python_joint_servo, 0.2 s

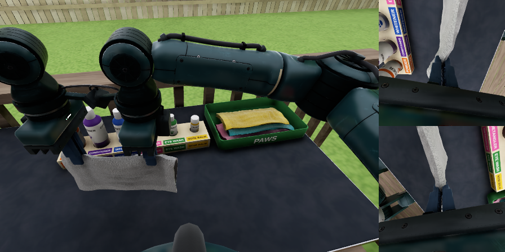R joints 92 2 -80 97 93 -100 6, 352 78 184, 1 0 -100, 100 -1 1, 4. L joints 102 61 -90 126 101 -95 -25, 355 230 183, -1 1 -100, -100 0 1, 4. Torso joints 351. Base. Head 0 42. Camera 113 0 486, 74 0 -67, 0 -100 0
right.servo_j([1.609, 0.029, -1.399, 1.692, 1.625, -1.739, 0.113])
right.gripper.move(0.004)
left.servo_j([1.787, 1.070, -1.576, 2.200, 1.766, -1.665, -0.437])
left.gripper.move(0.004)
torso.move(0.351)
base.move(0.000, 0.000, 0.000)
head.move(-0.001, 0.732)

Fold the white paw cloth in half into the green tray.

right.servo_j([1.610, 0.028, -1.399, 1.690, 1.625, -1.739, 0.115])
left.servo_j([1.786, 1.072, -1.576, 2.200, 1.765, -1.664, -0.440])
base.move(0.005, -0.030, -0.016)
head.move(-0.004, 0.733)
